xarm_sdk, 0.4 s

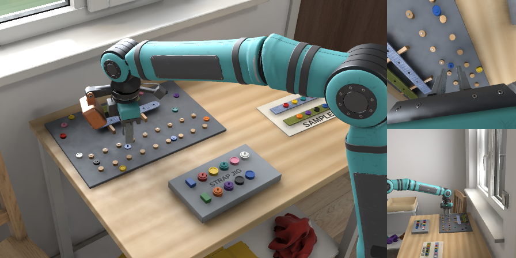R 790 71 55, 0 0 -100, -81 58 0, 25. Base. Camera 91 809 923, 43 -64 -64, -81 -59 4
arm.set_servo_cartesian([790.3, 70.9, 54.8, 179.7, 0.0, -125.6])
arm.set_gripper_position(190)
base.move(0.0, 0.0, 0.0)

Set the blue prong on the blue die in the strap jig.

arm.set_servo_cartesian([791.9, 70.9, 45.0, 179.7, 0.2, -119.8])
base.move(-0.2, -0.1, 0.0)
